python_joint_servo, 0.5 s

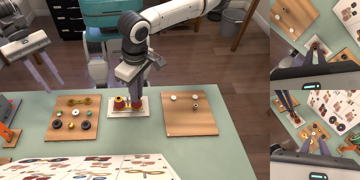R joints 18 48 -12 129 -120 84 4, 464 -209 117, 49 38 -79, 62 -79 0, 35. L joints 83 17 -86 80 -97 91 112, 505 58 69, 0 0 -100, 76 -65 0, 18. Torso joints 340. Base. Camera 890 24 559, -64 5 -76, 11 99 -3
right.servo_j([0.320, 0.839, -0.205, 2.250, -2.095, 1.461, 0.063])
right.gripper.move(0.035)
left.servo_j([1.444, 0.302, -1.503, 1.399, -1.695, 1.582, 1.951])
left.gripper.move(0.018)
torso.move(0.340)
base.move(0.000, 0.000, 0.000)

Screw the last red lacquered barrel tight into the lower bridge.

right.servo_j([0.321, 0.839, -0.206, 2.249, -2.095, 1.461, 0.063])
left.servo_j([1.463, 0.304, -1.532, 1.403, -1.676, 1.559, 0.980])
left.gripper.move(0.000)
